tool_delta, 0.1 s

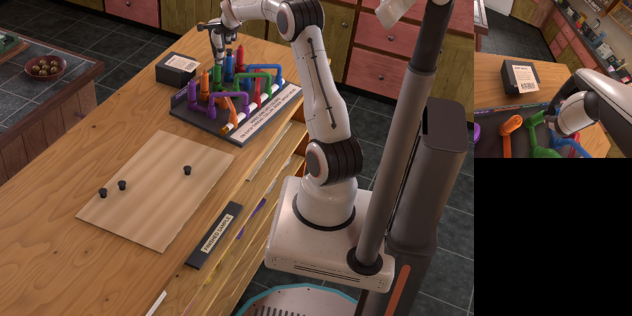R -19 1081 1794, 2 100 5, -29 -4 96, 7, tips 22 47 177, 22 85 178, 10 64 89, -14 61 80, -31 59 73. Base. Camera 1234, 3 65 76, 100 -5 0

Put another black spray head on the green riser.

R500500500500500500503t500497500i500503500m500500500r499500500l501500501 B500500500
